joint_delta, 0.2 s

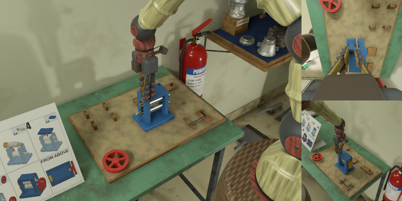R joints 1 15 32 91 0 42 -85, 590 -7 183, 0 0 -100, 99 -11 0, 19. Torso joints 295. Base. Camera -43 548 880, 56 -51 -65, -69 -73 -2

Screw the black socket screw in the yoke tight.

R499496502503498495202500 B500500500
